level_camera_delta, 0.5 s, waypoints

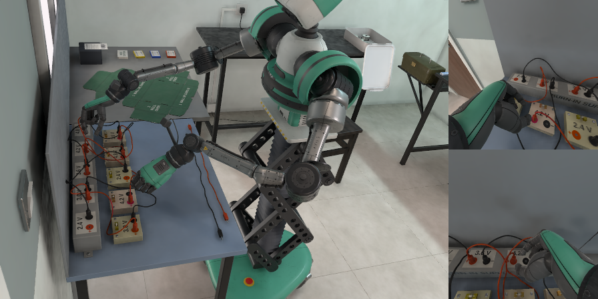R -367 840 1203, -3 86 -51, -100 -1 4, 10, tips 15 29 124, 15 64 125, 6 43 74, -10 41 66, -22 39 60. L -162 844 963, -45 84 30, 59 2 81, 10, tips 15 -29 124, 15 -64 125, 6 -43 74, -10 -40 67, -21 -39 59. Base. Camera 972, 7 58 81, 99 -12 0

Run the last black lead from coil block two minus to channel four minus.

R638495583564488507499i500500500m500500500r500500500l500500500 L610488476446524461501t500501500i500499500m500500500r500500501l499500500 B500500500
